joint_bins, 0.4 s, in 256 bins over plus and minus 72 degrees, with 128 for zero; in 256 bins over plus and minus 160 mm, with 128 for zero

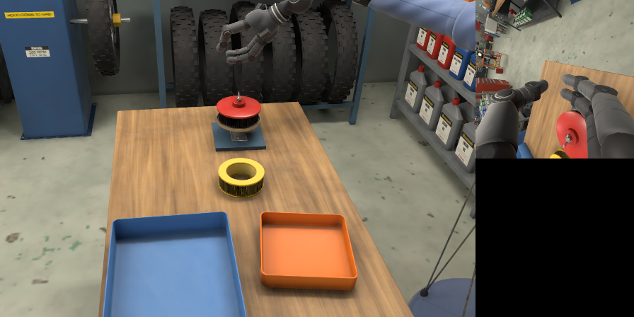R joints 84 76 -63 118 -85 -36 -57, 784 -590 225, 70 -30 -65, -70 -14 -70, 24, tips 0 -24 177, 15 23 178, -15 22 178. Torso joints 538. Camera 1123 793 805, -22 -80 -56, -97 25 3

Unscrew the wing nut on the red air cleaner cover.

144 125 113 123 127 145 137 40 128 128 128 128 128 128 128 128 128 128
